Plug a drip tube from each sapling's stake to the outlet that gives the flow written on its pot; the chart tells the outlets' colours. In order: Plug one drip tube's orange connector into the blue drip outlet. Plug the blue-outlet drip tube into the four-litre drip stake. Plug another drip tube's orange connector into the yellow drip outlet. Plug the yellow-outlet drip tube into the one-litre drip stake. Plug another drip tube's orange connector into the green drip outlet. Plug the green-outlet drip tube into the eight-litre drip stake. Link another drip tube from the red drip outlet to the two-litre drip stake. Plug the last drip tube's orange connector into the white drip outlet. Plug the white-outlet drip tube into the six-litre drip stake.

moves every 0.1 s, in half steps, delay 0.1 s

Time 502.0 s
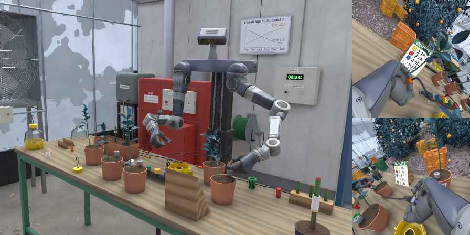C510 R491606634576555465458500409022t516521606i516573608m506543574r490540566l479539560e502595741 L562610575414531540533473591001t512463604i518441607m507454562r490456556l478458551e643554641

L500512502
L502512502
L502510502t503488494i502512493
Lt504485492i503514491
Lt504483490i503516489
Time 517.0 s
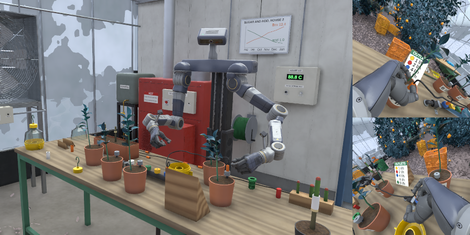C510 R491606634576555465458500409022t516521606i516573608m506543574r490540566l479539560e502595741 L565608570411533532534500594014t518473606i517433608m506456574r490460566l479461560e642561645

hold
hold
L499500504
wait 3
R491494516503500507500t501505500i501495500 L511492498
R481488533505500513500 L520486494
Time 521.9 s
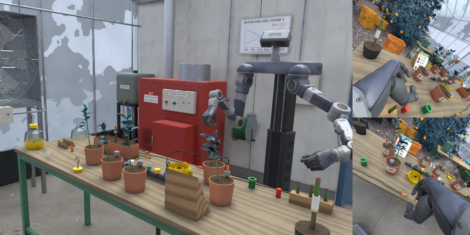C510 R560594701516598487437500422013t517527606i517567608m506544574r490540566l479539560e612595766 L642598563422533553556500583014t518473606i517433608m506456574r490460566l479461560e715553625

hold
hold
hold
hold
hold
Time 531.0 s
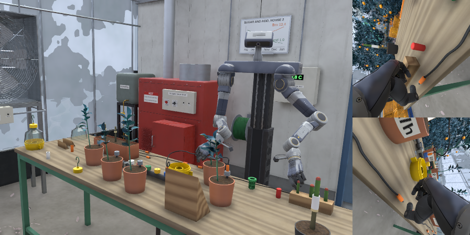C510 R541643679457584534437500422013t517527606i517567608m506544574r490540566l479539560e582595761 L657643583542584466564500577014t518473606i517433608m506456574r490460566l479461560e710572667

hold
R500504502t500502500i500498499 L500502502498502498500t500499500i501502499
R502512502t500506498i501494497m500500498r500500498l500500498 L500510502495502495500t500493498i501508497m500500498r500500498l500500498
R502522500t500502499i500497499m500500501r500500499l500500499 L497522504493502493500t500498500i501503499m501500500r499500500l501500500
R502532500t501506498i501494498m500500498r500501498l500500498 L497532504492504490500t500492497i501508497m500500498r500500498l500500498
R500536502t500498501i499502501m500500501r500500501l500500501 L500536502493502493500t500502502i499497502m500500501r500500501l500500501
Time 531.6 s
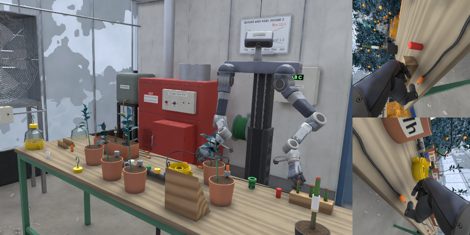C510 R541647679457584534437500422008t517531605i518563606m506543573r490540565l479539558e582594760 L657647583545581462565500576007t518469605i518438606m506457573r490460565l479461559e707575669

R500536502i500502501m500500501 L499542504499500496500t500502501
R498528498 L498534498i499494503
R498516498 L496516497i499495501
R500508500 L496506499i499494501
R502502502
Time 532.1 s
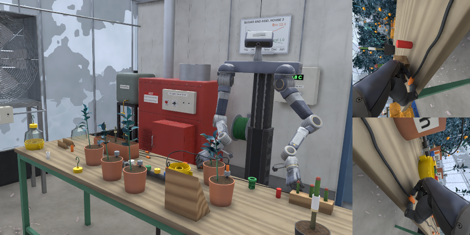C510 R541654679457584534438500422010t517529606i518565607m506543574r490540566l479539559e581594759 L657654583546579459566501575009t518470606i518438608m506457574r490460566l478461560e704578670

Li499494501
Ri499500501 L494500499i499494501
Lt500501501
Li499493501
Ri500501500
R496502499 Li499493501
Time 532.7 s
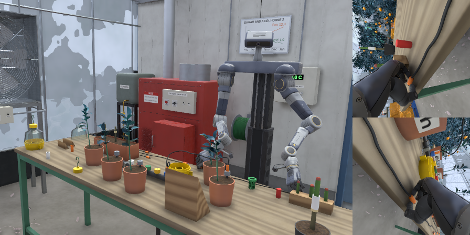C510 R541654679457584534438499422010t517529606i517565608m506543574r490540566l479539559e581594759 L657654583546579459566501575009t517470606i518437607m506456574r490460566l478461560e704578670

Lt500502501i499492501
R498502500
hold
Ri499501501 Lt501502501i499492502
Rt500504501i500497501 Lt501497501i500500502
Ri500496500 Lt500496500i500503501
Rt500504500i500495500 Lt501496500i501504500
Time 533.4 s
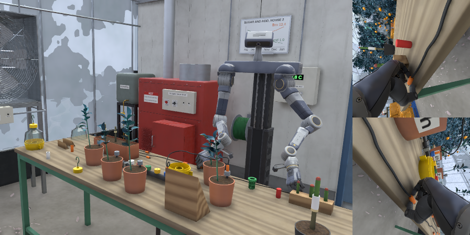C510 R541654678457584533438499422007t517532607i518563608m506543574r490540566l479539559e581594759 L657654583546579459566501575007t517469607i518438608m506457574r490460566l478461560e704578670

Rt500503500i500495500 Lt501496500i501505500
Ri501495500 Li500505500
Ri500495500 Lt500498499i500503499
Rt501501498i501497498 Lt501489494i502510494m500500498r500500498l501500498
Rt502510494i502489494m500500497r500501498l500500498 Lt503481488i504516488m500500497r500500497
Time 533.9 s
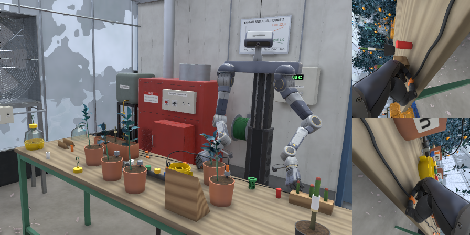C510 R541654678457584533438499422003t517534607i518559608m506543574r490540566l479539559e581594759 L657654583546579459566500575003t517467606i518442608m506457573r490460566l479461559e703578670

Rt503518488i504483488r500500497 Lt503479487i504518487m500500497l501500497
Rt503520488i504481488m500500497l501500497 Lt504478486i505521486m500500497r500500497
Rt502521487i504480487m500500497r500500497 Lt503477486m500500497r500500497l501500498
Rt502520488m500500497r500500497l501501498 Lm500500497l500500498
Rt502520489m500500497l501500498 Lm500500497r500500497l500500498
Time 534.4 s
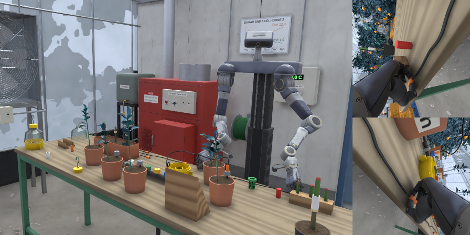C510 R541654678457584534437499422000t518536604i519558607m506544569r490540562l479540556e581594759 L657654583547579459566500575002t517467607i518442608m506456568r490460561l479461556e703578670

Ri504480487m500500497r500500497l500500498
Li505521485m500500497r500499497l500499498
Rm500500497r500501497l500500498
Lm500500497r500499498l500499498
Rm500500497l500501498
Rm500501498r499501498
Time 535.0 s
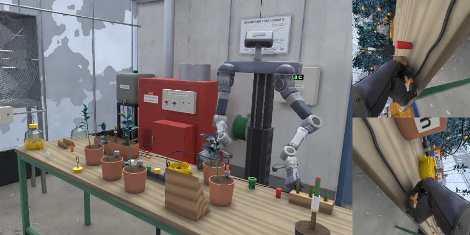C510 R541654678457584534438499422000t517536605i518558607m506544564r491541557l479540552e581594759 L657654583547579460566500575002t517467607i518442608m506456564r490459557l478459552e703578669

Rt504521487i505479485 Lt504476483i505522483m500499499r499499499l500499499
R499498504t504522486i505478484m500501499r499501499l500501499 L502498502t504475482i506523482
R499494504r500502499 L500492502t504474482l500499499
R500484502t503521488i505479485l500501499 L499484504m500499500r500498499e507490493
R500476502t503517491i504482488m500501499r500501499l500501499 L501476504t503478485i505521485m500499499
R499468504495500495500t502512494i503485491m500501498r500501498l500501498 L502466502503500505500t502482488i504517488l500500499
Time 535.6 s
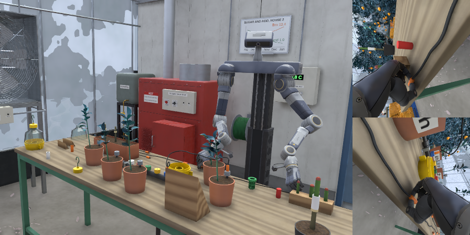C510 R541652678457584534438500422000t518536605i518558607m506545563r490543556l478542551e582594760 L657652583547579460566500575003t518466607i518442608m506455563r490457556l478458551e705576669

R497462505492500488500t501509496i502489494l500501499 L497458504508500512500t501486491i503513492r500499499
R497448505489500484500r500501500 L492446509513500517500t500487492i502512493
R495436503484500480500m500500501r500500501l500500501 L483436515516500520500
R493426503480500478500 L469424522520500522500t500486492i503513492e532450474
R489416504480500476500 L460414529522500525500t500488493i502512493m500500501e528448471
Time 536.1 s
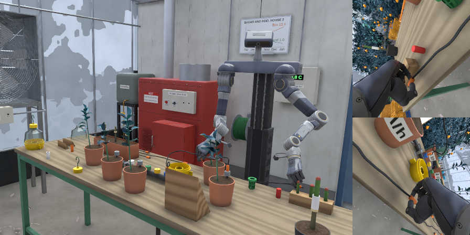C510 R541638678470592524438500422002t518535606i518558608m506546561r490544555l478543550e583595765 L653638585535588469566501575003t518466607i518442608m506454562r490456555l478458550e714567665

R482414509481500474500 L453414531522500525500t501485491i503514491e520454473
R476418509481500474500 L449416532522500525500t502482489i504517489l501500501e511462476
R471420512480500476500 L444420534522500523500t501483490e505466476
R469422514480500476500 L442422533520500522500e498474477
R467426514482500478500 L442424535520500522500i504516489e494480478
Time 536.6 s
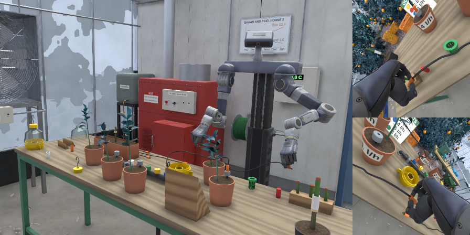C510 R536616680493600506437500422002t518535606i518558608m506546562r490543555l477543551e581595764 L639616594514598488566500575003t518466607i518442608m506454563r490456555l478458551e717557659

R467430514482500478500 L440428537520500522500t501487493i503512493m500500499l500500499e490482478
R467432514482500478500 L435432538518500522500e484486476
R464434515484500478500 L435436538516500522500t501488493e482490478
R465438513484500478500 L433438539518500522500t502490495l500500501
R465440511484500478500 L431438539518500520500
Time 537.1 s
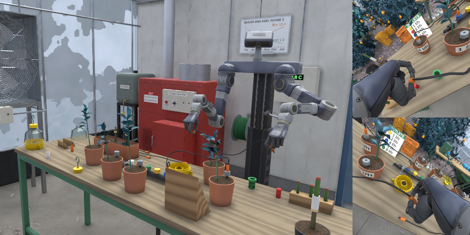C510 R527597682513598489437499422002t518535606i518558608m506546562r490543555l477543551e573592758 L621597605493600505566500575000t515464605i527445608m506454562r490456555l478458550e713554653

R467444512484500478500 L429442541516500520500t505490495m500500501
R467446510484500478500 L429446541516500520500i494511492r500501500e464496474
R468448508484500478500 L426448542518500520500e462496474
R468450508484500478500i502488493l501499500 L427450540518500522500e460496476
R472456507484500480500 L433458537516500520500e461502482
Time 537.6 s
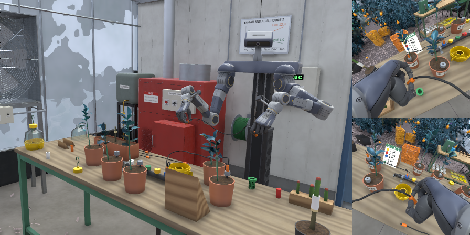C510 R519582683533591474438500422002t517535606i518558608m506546562r490543555l477542551e562587752 L600582616475594522566500575002t517465606i519442608m506454563r490457555l478458551e703553647

R477464503485500483500 L442464533513500517500t503489494i503512493e464508487
R483474503488500487500 L454472527511500515500e469508490
R487480502492500490500 L463480521508500510500e475502491
R493488503 L481488513505500507500i496512492
hold
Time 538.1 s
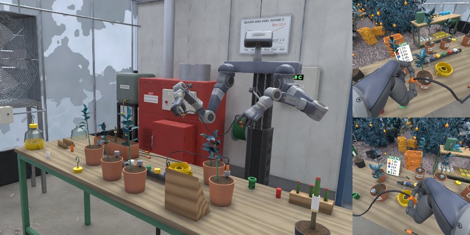C510 R513574683544582465438500422002t517535606i518558608m506546562r490543555l478542551e557583750 L586574624463587532566500575001t518465606i527444608m506454563r490457555l478458551e696554644

hold
L502500502i503511493
hold
hold
R502500502 Li497513492
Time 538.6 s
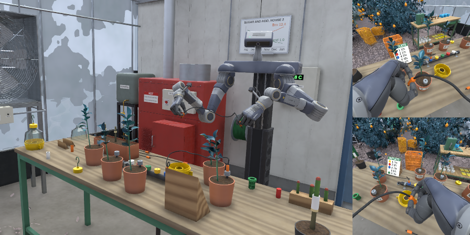C510 R513573684544582465438500422002t517535606i518558608m506546562r490543555l478542551e557583750 L586574624462587533566500575002t519466606i526444608m506454563r490457555l478458551e696554644

R504500503 L502500502
hold
Lt503488494i500512492
hold
hold
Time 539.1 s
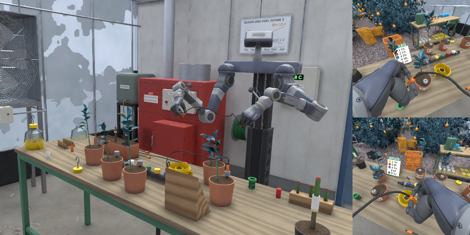C510 R514574684544582465438500422002t517535606i518558608m506546562r490543555l478542551e557583750 L586574624462587533566500575002t520466606i524444608m506454563r490457555l478458551e696554644

Li495513491
hold
hold
Lt504488494i501512492
Lt502488494i502510493
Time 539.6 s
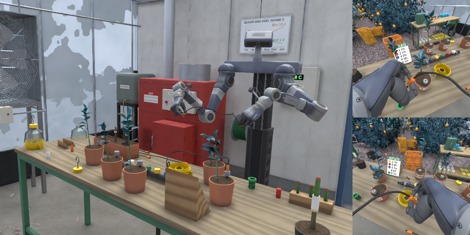C510 R514574684544582465438500422002t517535606i518558608m506546562r490543555l478542551e557583750 L586574624462587533566500575003t521466606i518443608m506454563r490457555l478458551e696554644

hold
hold
hold
hold
hold
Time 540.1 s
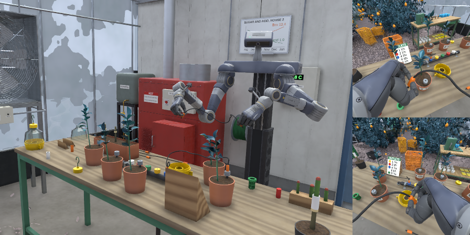C510 R514574684544582465438500422002t517535606i518558608m506546562r490543555l478542551e557583750 L586574624462587533566500575002t522466606i518443607m506454563r490457555l478458551e696554644

hold
hold
Lt499489495i502511494
hold
hold
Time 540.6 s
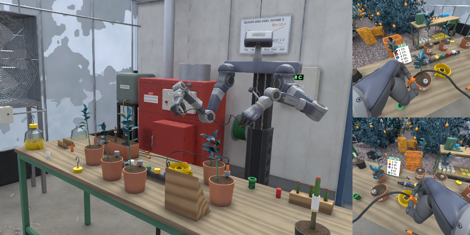C510 R514574684544582465438500422002t517535606i518558608m506546562r490543555l478542551e557583750 L586574624462587533566500575003t521466606i518443607m506454563r490457555l478458551e696554644

Rt502509496i503488492
hold
hold
hold
hold
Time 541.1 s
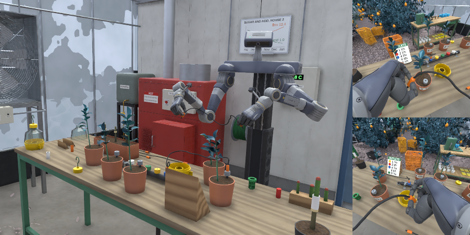C510 R514574684544582465438500422002t517535606i523557607m506546562r490543555l478542551e557583750 L586574624462587533566500575003t521466606i518443608m506454563r490457555l478458551e696554644

hold
hold
hold
hold
hold
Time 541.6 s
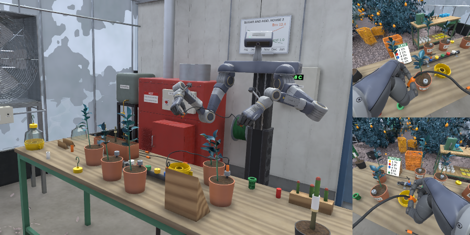C510 R514574684544582465438500422002t517535606i523557607m506546562r490543555l478542551e557583750 L586574624462587533566500575003t520466606i518443608m506454563r490457555l478458551e696554644

Rt503510496i498488492
hold
hold
Lt499489495i502512493
Ri502489493
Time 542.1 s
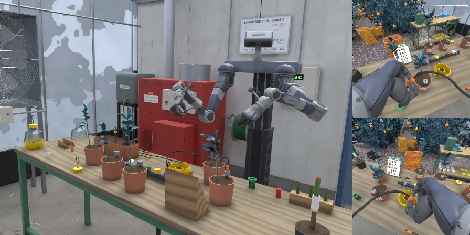C510 R514574684544582465438500422002t519534606i519557607m506546562r490543555l478542551e557583750 L586574624462587533566500575003t520466606i519443608m506454563r490457555l478458551e696554644

hold
hold
Lt504489495i494511492
hold
hold
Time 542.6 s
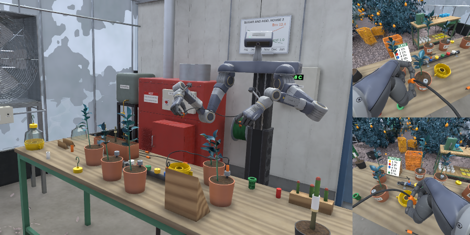C510 R514574684544582465438500422003t519534606i519557607m506546562r490543555l478542551e557583750 L586574624462587533566500575001t516465606i525444608m506454563r490457555l478458551e696554644

hold
hold
hold
hold
Lt504489495
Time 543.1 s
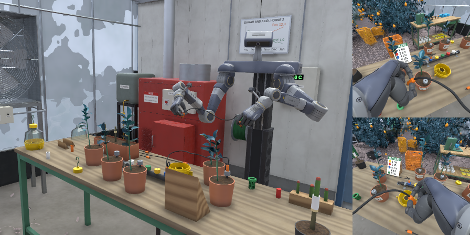C510 R514574684544582465438500422003t519534606i519557607m506546562r490543555l478542551e557583750 L586574624462587533566500575002t518466606i522443608m506454563r490457555l478458551e696554644

hold
hold
hold
hold
hold
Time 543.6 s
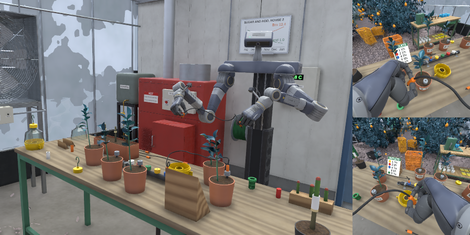C510 R514574684544582465438500422003t519534606i519557607m506546562r490543555l478542551e557583750 L586574624462587533566500575002t519466606i522443608m506454563r490457555l478458551e696554644

hold
hold
B501499501
B504494506
L500500502 B509486516
B516476527
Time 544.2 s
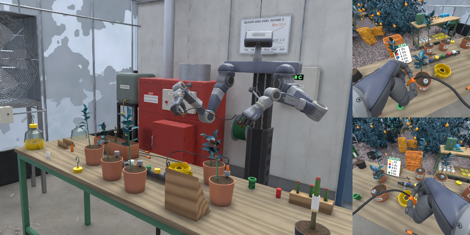C510 R514573682544583465439500421003t519534606i519557607m506546562r490543555l478542551e554583748 L586574623462587532565500576002t519466606i522443608m506454563r490457555l478458551e695554646

B522467537
B528460545
Lt504488495 B532455552
B535451557
B537449560
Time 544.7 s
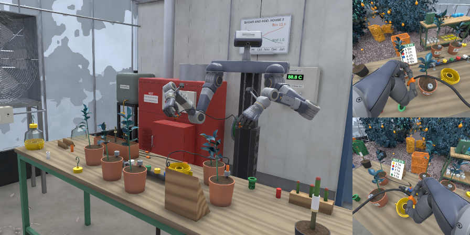C510 R501574663550582473452500412003t519534606i519557607m506546562r490543555l478542551e529583733 L583574617457587525551500586002t520466606i522443608m506454563r490457555l478458551e686554658

Rt500511495 B538449560
B537450559
B535452556
B532456552
B527461545
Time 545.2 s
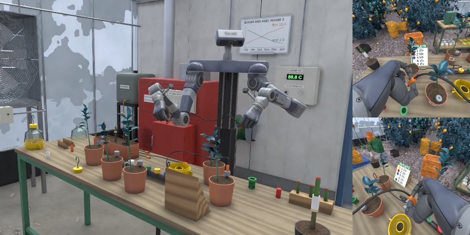C510 R491574633555582485474500404003t519534606i519558607m506546562r490543555l478542551e504583708 L581574606453587515531500595003t521466607i522444608m506454563r490457555l478458551e674554670

B521468536
B516477526
B510486516
B503495507
hold
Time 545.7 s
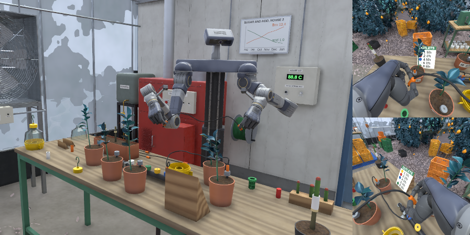C510 R489574618556582491484500401003t519534606i519557607m506546562r490543555l478542551e495584697 L581574601451587510521500598003t521466607i522444608m506454563r490457555l478458551e668554674

hold
hold
hold
hold
hold
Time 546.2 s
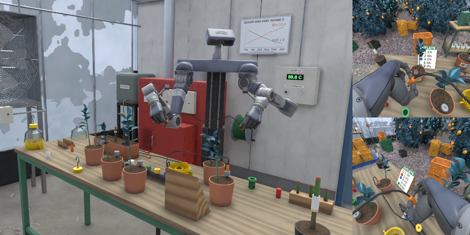C510 R490574619556582491484500401003t519534606i519557607m506546562r490543555l478542551e495583697 L582574602451587510520500598003t521466607i522444608m506454563r490457555l478458551e668554674

hold
hold
hold
hold
hold
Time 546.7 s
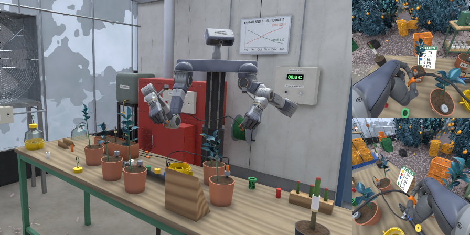C510 R490574619556582491484500401003t519534606i519557607m506546562r490543555l478542551e495583697 L582574602451587510521500598003t521466607i522444608m506454563r490457555l478458551e668554674

R500504520498502498500 L495496513502500502500
R500512541497502493500 L492494527503502507500
R495526554496504487500 L488498540504504513500
R489544555497506483500 L482510547504504519500
R477566544496506479500 L476532546505506524500
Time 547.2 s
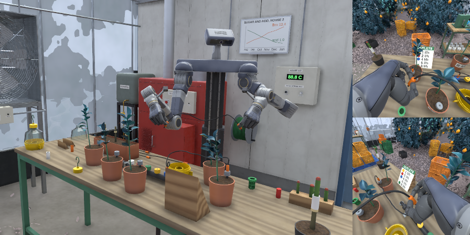C510 R490578627561578488481499402003t519534606i519557607m506546562r490543555l478542551e499589707 L580574608445583513522500597003t521466607i522444608m506454563r490457555l478458551e668560679

R463582529495508476500 L474552538507508528500e483562552
R456592514493510474500t500513494i503488493 L476566530509506528500e477562554
R452592505493510474500t500515492i503486491 L479570522509506528500e468560555
R453590501495508476500t501518490i504484489 L486572520507506526500t502485492i500515489e463556552
R453590499494508478500t501520488i504481487 L490574518507506524500t502483491i500517488e460550547
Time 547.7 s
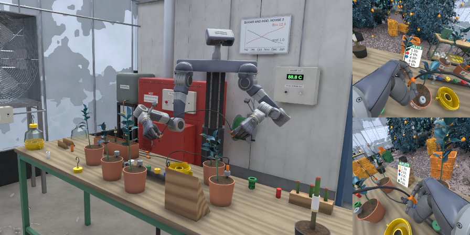C510 R480601632576561478473499404002t518535606i518558607m506546562r490543555l478542551e502593716 L573589617427565522528499596003t521466607i522444608m506454563r490457555l478458551e661577695

R453586499496508481500t502522487i505479485 L494568519505506524500t503480489i502518486e461542541
R455578499495508483500t502524485i505477483 L496562518504506521500t502478487i504519486
R463568501496506487500t503523485i505477482 L499550516505504515500t501476485i505520484
R471556502498504491500 L501540516504502511500t500476484i506521483
R477540502499504494500 L501528515502502509500t499477486i505520485
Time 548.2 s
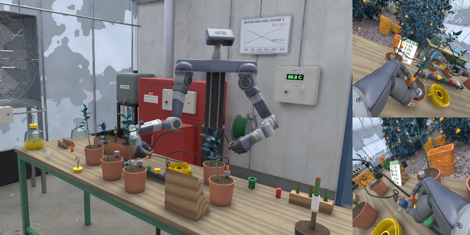C510 R468622631584546471468500405001t517536605i519558607m506546562r490543555l478542551e496590712 L571605621417548529533500594001t524465606i519444607m506454563r490457555l478458551e652586704

R485528501499502496500 L502516511t498482489i504517488m500500499r500499499l500500499
R493514503t504521487i505478483 L503508507t498486492i503514491m500500498l500499498
Rt503516491i504482487m500500499l500501500 L501502504500502500500t497490495i502511494l500499499
Rt502512494i503485490r499501499l500501499 Lm500500499l501500500
Rt501509496i502488492 Lm500500501r500500501
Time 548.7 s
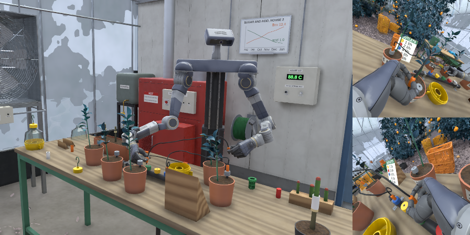C510 R465627631585544470467500406001t517536605i518558607m506546562r490543555l478542550e493589710 L571609623416545530534500594002t523466607i519444608m506454561r490456554l477457550e650587705

hold
Ri500489493m500500501r500499500l501499501
L502498502
hold
Rt505510495r500500501
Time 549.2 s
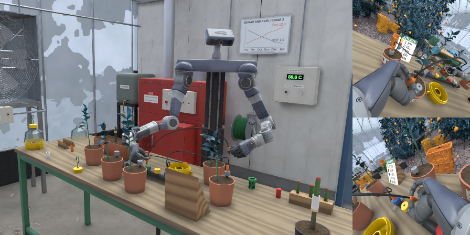C510 R466627631585544470467500406002t515535606i520557607m506546562r490543555l478542550e493589710 L571609623416545530534500594003t521466607i518444608m506454562r490456555l478458550e650587705

L502498502
hold
Lt499488494i503511492l500500501
hold
R504498501
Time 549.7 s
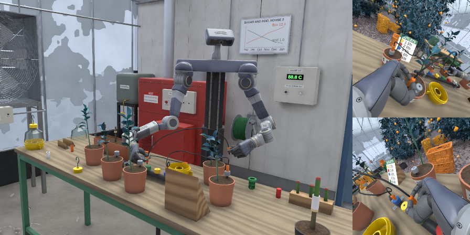C510 R466627631585544470467500406002t519534606i519557607m506546562r490543556l478542551e493589710 L571609623416545530534500594003t521466607i518443608m506454562r490456556l478458550e650587705

R517498495498500498500
R533500490495502495500
R546502485493502493500
R554506484491500492500
R546508487489500492500 Lt498489494
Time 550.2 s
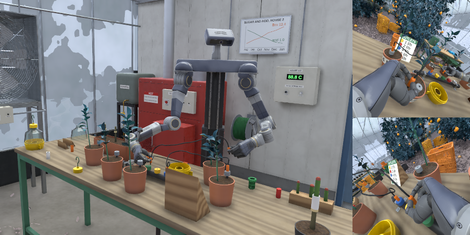C510 R473628628586539468466498406002t519534606i519557607m506546562r490543556l478542551e498591712 L571609623416545530534500594003t521466607i519443608m506454562r490456556l478458551e650587705

R532508492492500490500
R517508495495500493500
R506508499
R502502500
hold
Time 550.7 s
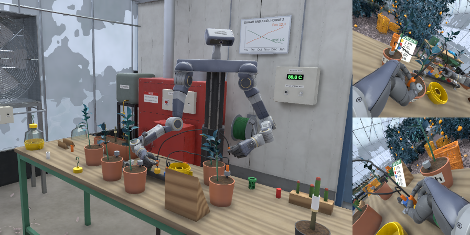C510 R480630626588533466466495406002t519534606i519557607m506546562r490543556l478542551e500591712 L571609623416545530534500594003t520466607i519443608m506454562r490456556l478458551e650587705

hold
R502500502
hold
R502502502495500503500
R502504502490500508500
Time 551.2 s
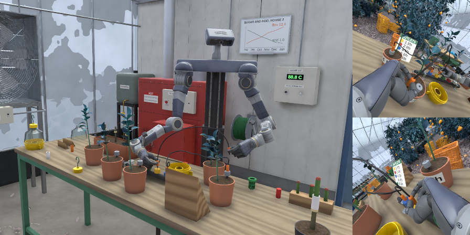C510 R480630626588533466466494406002t519534606i519557607m506546562r490543556l478542551e500591712 L571609623416545530534500594003t519466607i519443608m506454562r490456556l478458551e650587705

R502506502493500507500t500511495m500499500
R502508502
R499514504
R501520504
R501516504t500512495i502488493
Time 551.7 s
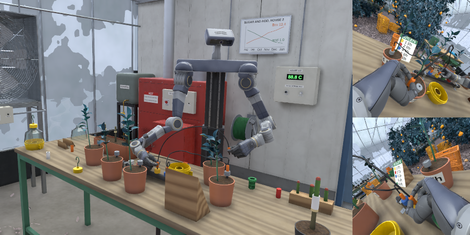C510 R480633626587535464466489407002t519534606i519557607m506545562r490543556l478542551e499590711 L572609623416545530534500594003t519466607i519443608m506454562r490456556l478458551e650587705

Rt500515493i503486491
Rt501517491i502484489
Rt501520489i500482487
Rt501522487i503480485
Rt502523487i505479484
